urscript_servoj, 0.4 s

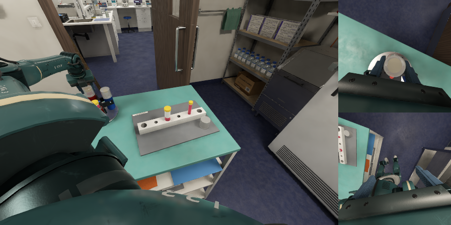R joints 162 34 -115 91 -32 110 -126, 310 -168 555, 0 0 -100, 0 -100 0, 110. L joints 91 97 -105 55 -92 60 -149, 255 823 133, 12 33 -94, 94 -33 1, 49. Torso joints 477. Base. Head 42 43. Camera 91 56 551, 54 49 -68, 67 -74 0
servoj([2.8329, 0.5876, -2.0062, 1.5849, -0.5567, 1.9178, -2.1963]) # right
rq_move(0) # right
servoj([1.5810, 1.7010, -1.8366, 0.9622, -1.6021, 1.0444, -2.5985]) # left
rq_move(141) # left
set_torso([0.477])
set_base([0.000, 0.000, 0.0000])
set_head([0.7343, 0.7504])

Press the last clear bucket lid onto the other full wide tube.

servoj([2.8328, 0.5881, -2.0062, 1.5857, -0.5568, 1.9174, -2.1962]) # right
servoj([1.5815, 1.7022, -1.8329, 0.9634, -1.6049, 1.0478, -2.5985]) # left
rq_move(114) # left
set_base([0.000, 0.000, -0.0003])
set_head([0.7321, 0.7499])
